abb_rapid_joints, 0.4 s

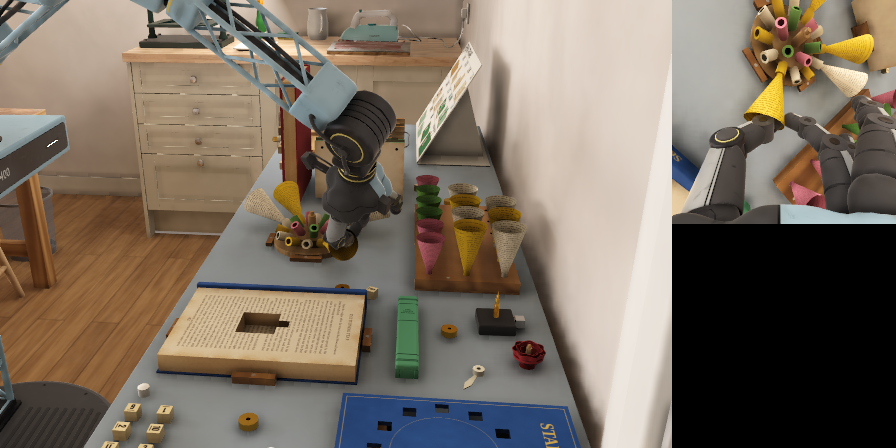R joints 31 55 20 77 17 65 -81, 808 -104 898, -5 57 -82, 58 69 44, 0, tips 0 -12 175, 30 96 176, 0 8 177, -30 95 177. Torso joints 488. Base. Camera 831 -1224 1379, -4 92 -38, 100 4 0
MoveAbsJ [31.0,55.2,20.4,76.9,16.9,64.8,-81.3], vmax, fine, tool0;
g_MoveTo 0.0;
Set_thumb [0.0,-12.2,175.1];
Set_index [30.3,96.3,176.0];
Set_middle [0.0,8.4,177.5];
Set_ring [-30.3,94.8,176.6];
Set_torso [488.2];
Set_base [0.0,0.0,0.0];

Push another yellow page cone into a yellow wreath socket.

MoveAbsJ [30.9,55.1,20.5,77.1,16.9,64.6,-81.3], vmax, fine, tool0;
g_MoveTo 0.5;
Set_thumb [0.0,-9.7,174.6];
Set_index [30.3,95.3,176.0];
Set_middle [0.0,4.9,176.5];
Set_ring [-30.3,94.7,176.7];
